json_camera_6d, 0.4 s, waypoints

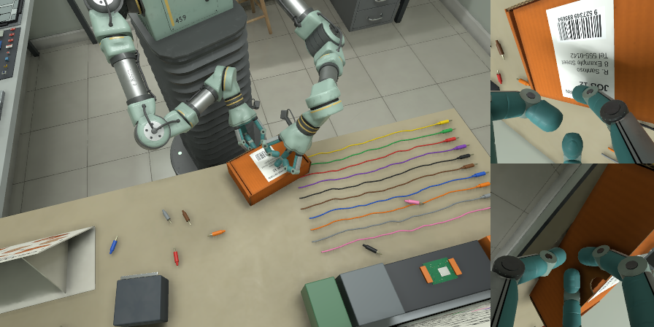R 33 -56 1065, 40 86 30, 32 18 -93, 16, tips 0 -16 147, 14 8 146, -14 7 146. L 95 0 950, -43 63 65, 54 -40 74, 15, tips 0 9 151, 16 -10 108, -16 -9 108. Base. Camera 944, -7 -49 -87
{"right": {"position": [0.033, -0.056, 1.065], "rotation": [0.859, -0.471, 0.201, 0.316, 0.180, -0.931], "gripper": 0.016, "thumb": [0.000, -0.016, 0.147], "index": [0.014, 0.008, 0.146], "middle": [-0.014, 0.007, 0.146]}, "left": {"position": [0.095, 0.000, 0.950], "rotation": [-0.724, -0.670, 0.164, 0.538, -0.398, 0.743], "gripper": 0.015, "thumb": [0.000, 0.009, 0.151], "index": [0.016, -0.010, 0.108], "middle": [-0.016, -0.009, 0.108]}, "base": [0.000, 0.000, 0.000]}

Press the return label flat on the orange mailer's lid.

{"right": {"position": [0.057, -0.019, 1.044], "rotation": [0.858, -0.472, 0.200, 0.317, 0.180, -0.931], "gripper": 0.017, "thumb": [0.000, -0.016, 0.147], "index": [0.014, 0.008, 0.146], "middle": [-0.015, 0.008, 0.147]}, "left": {"position": [0.123, 0.049, 0.930], "rotation": [-0.724, -0.670, 0.165, 0.538, -0.398, 0.743], "gripper": 0.009, "thumb": [0.000, 0.001, 0.147], "index": [0.016, -0.010, 0.108], "middle": [-0.016, -0.009, 0.108]}, "base": [0.000, 0.000, 0.000]}
